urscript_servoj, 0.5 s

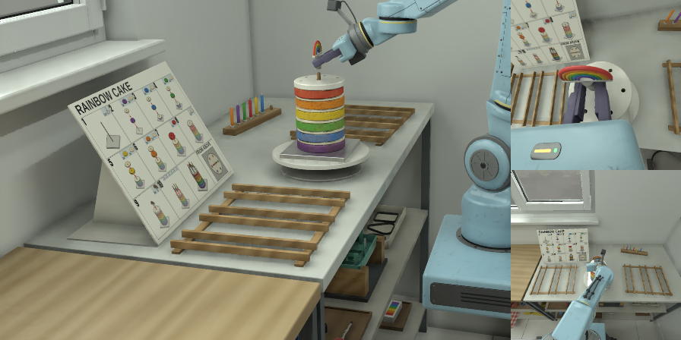R joints 29 -13 7 133 -85 -31 -93, 458 -65 254, 87 11 -47, 13 -99 0, 14. Torso joints 338. Base. Camera -19 1576 570, 35 -88 -31, -94 -35 -5
servoj([0.5017, -0.2306, 0.1152, 2.3211, -1.4758, -0.5395, -1.6234])
rq_move(205)
set_torso([0.338])
set_base([0.000, 0.000, 0.0000])

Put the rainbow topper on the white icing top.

servoj([0.5017, -0.2130, 0.1016, 2.3331, -1.4446, -0.5620, -1.6754])
rq_move(221)
set_base([0.000, 0.000, 0.0001])
